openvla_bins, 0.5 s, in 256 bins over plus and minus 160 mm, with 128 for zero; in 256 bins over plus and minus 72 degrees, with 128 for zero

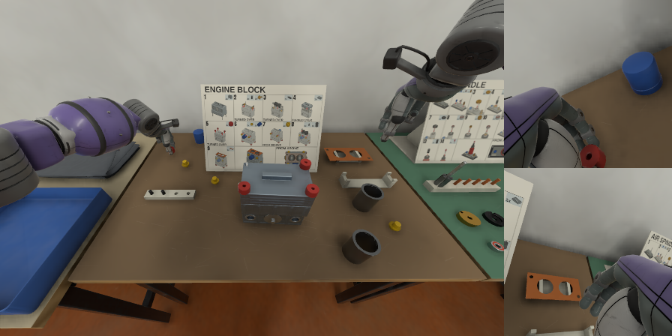R 323 -90 403, 0 71 71, 54 -60 60, 38, tips 15 20 124, 24 73 125, 6 73 125, -10 40 66. L -326 -77 672, 0 71 70, 32 67 -67, 20, tips 15 -28 124, 24 -62 125, 6 -63 125, -10 -42 56. Base. Head 0 45. Camera 1264, 0 -71 -71

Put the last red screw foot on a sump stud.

128 128 128 128 128 128 102 128 128 128 128 128 128 128 128 128 128 128 128 179 133 84 129 104 103 11 129 124 126 127 130 127 128 130 127 128 127 128 128 128 128 128 128
